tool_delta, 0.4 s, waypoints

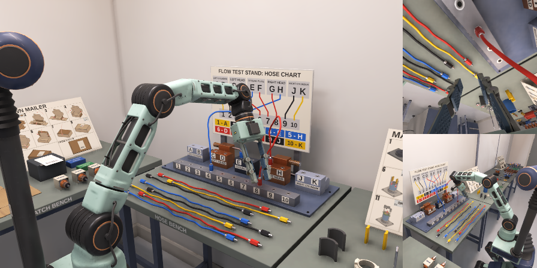R 172 453 1022, 20 87 -46, 92 -1 39, 38. Base. Camera 572, -1 29 96, 100 4 0

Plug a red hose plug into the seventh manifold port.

R504496544471467463500 B500500500
